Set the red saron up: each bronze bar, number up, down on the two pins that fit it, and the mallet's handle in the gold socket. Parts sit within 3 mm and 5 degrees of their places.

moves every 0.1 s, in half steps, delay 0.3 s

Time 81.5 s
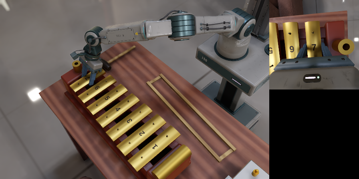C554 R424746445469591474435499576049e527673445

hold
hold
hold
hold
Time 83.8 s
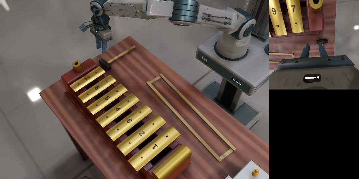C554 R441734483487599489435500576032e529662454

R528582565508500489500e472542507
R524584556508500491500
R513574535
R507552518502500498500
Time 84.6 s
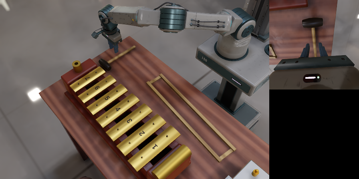C554 R451761507500600500435500576032e520674458

hold
R500512500
R500528500
R500546502
R500556502
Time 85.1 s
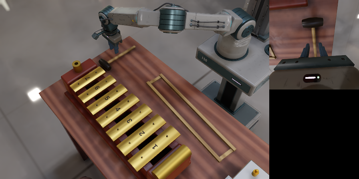C554 R451762506500600500435500576032e520675458

R502554502
R500546500
R500536500
R500528498
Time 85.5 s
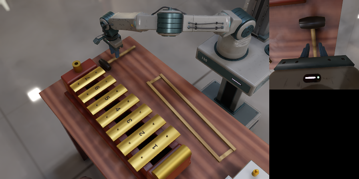C554 R451772507500600500435500576032e517679458

R500516500
hold
hold
hold
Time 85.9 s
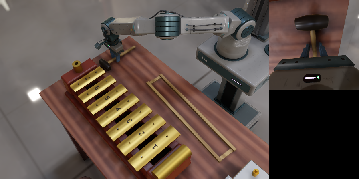C554 R451779507500600500435500576032e516683459

R500498500500500500468
hold
hold
hold
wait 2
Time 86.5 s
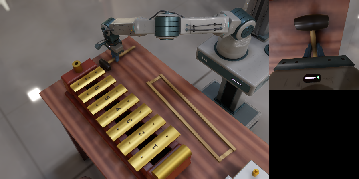C554 R451779507500600500435500576015e515684459

R500480500500500502500
R498458498497500505500
R492428490489500512500
R483408482482500519500
R478402475479500524500
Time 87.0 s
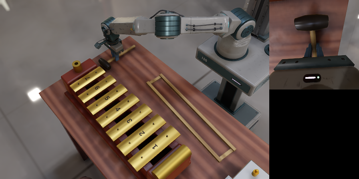C554 R451777507499600500435499576014e516683459

R475406471476500528500e533432517
R473410470476500528500e533438519
R471412470476500528500
R473412470476500530500
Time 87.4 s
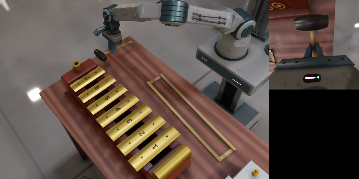C554 R447759503484598487435499576014e521669461

R473410470476500530500
R473408472476500528500
R473410472476500528500
R473412470474500529500
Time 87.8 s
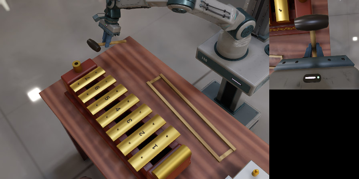C554 R442740496465589471435499576014e529656466

R474412468474500529500
R470416468476500530500
R467424463476500528500e516484509
R465432460476500528500
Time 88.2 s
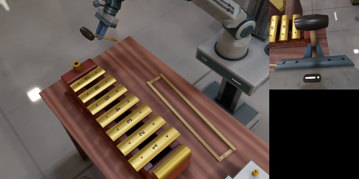C554 R436721490448573457435499576014e535647471

R462438456476500530500
R458444453476500530500
R455454450476500530500
R452464446476500528500
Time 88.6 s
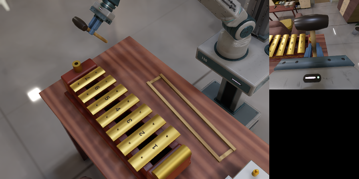C554 R429706482435553446435499576014e539643474

R450470441476500528500
R450478441476500528500
R452492444478502526500
R462508456484502521500
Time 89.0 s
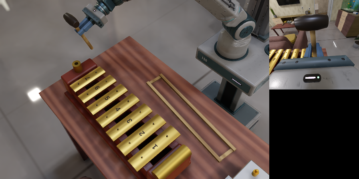C554 R419697472426528439436499577014e537645475

R477520471489500514500
R490516488
hold
hold
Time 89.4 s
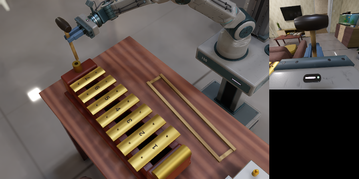C554 R410696461423507437436498577014e531651473

hold
R500504500
R502508500
R502510500
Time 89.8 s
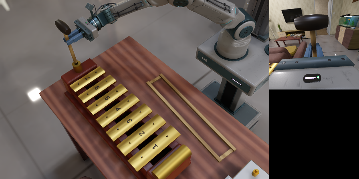C554 R410698460423505436436498577014e529654472

R500510500
R500510500
R500510500
hold
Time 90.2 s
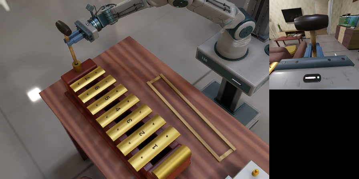C554 R410699460423505436436498577014e528654472

R500502500
hold
hold
R500510500
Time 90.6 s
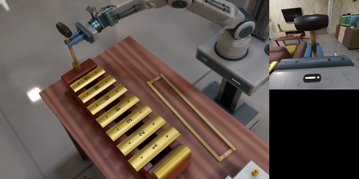C554 R410701460423505436436498577014e528655472

R502522500
R500532500
R500534500
R500534500
R500528500
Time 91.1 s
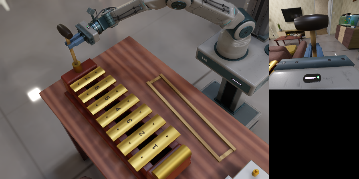C554 R410704460423505436436498577014e527656472

R500516500
R502506500
hold
hold
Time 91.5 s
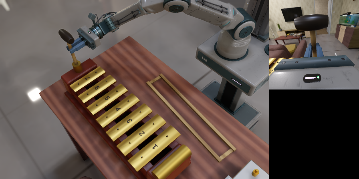C554 R410711460423505436436499577014e524660471

R500500500500500500520
hold
hold
hold
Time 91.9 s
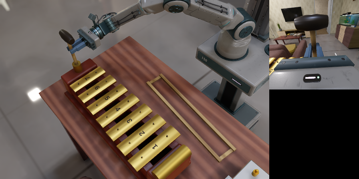C554 R410711460423505436436498577017e524660471

hold
hold
R500500500
hold
